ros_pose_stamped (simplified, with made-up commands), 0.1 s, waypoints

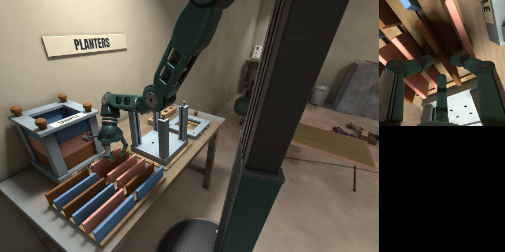R 453 -49 859, 0 0 -100, 23 -97 0, 35, tips 0 -26 152, 22 13 152, -22 13 152. Base. Camera 17 504 1398, 16 -85 -50, -97 -22 6
pose: {position: {x: 0.4532, y: -0.0493, z: 0.8594}, orientation: {x: -0.993, y: -0.117, z: -0.002, w: 0.001}}
gripper: {position: 0.0347}
thumb: {thumb_x: 0.0000, thumb_y: -0.0258, thumb_z: 0.1523}
index: {index_x: 0.0219, index_y: 0.0127, index_z: 0.1525}
middle: {middle_x: -0.0224, middle_y: 0.0129, middle_z: 0.1524}
base: {forward: 0.0000, left: 0.0000, turn_left: 0.000}

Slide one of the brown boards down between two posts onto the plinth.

pose: {position: {x: 0.4516, y: -0.0498, z: 0.8516}, orientation: {x: -0.993, y: -0.116, z: -0.002, w: 0.001}}
gripper: {position: 0.0358}
thumb: {thumb_x: 0.0000, thumb_y: -0.0259, thumb_z: 0.1515}
index: {index_x: 0.0224, index_y: 0.0132, index_z: 0.1525}
middle: {middle_x: -0.0224, middle_y: 0.0136, middle_z: 0.1525}
base: {forward: 0.0001, left: 0.0000, turn_left: 0.000}
